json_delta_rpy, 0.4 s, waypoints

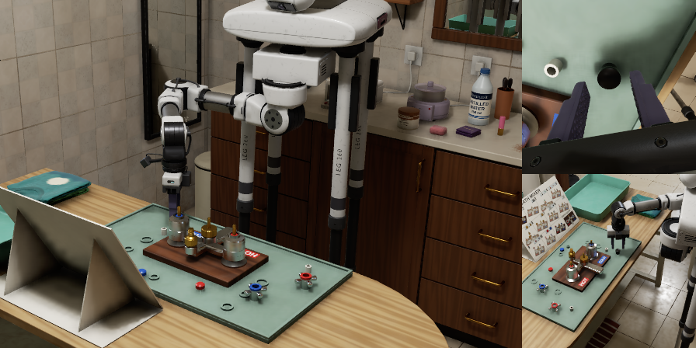R 529 -213 62, 0 0 -100, -96 -29 0, 42. Base. Camera 2271 661 935, -88 -31 -36, -35 94 3

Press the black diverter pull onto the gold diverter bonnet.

{"arm": {"position": {"x": -0.6, "y": 0.5, "z": -23.8}}, "base": {"forward": 0.1, "left": 0.0, "turn_left": 0.0}}
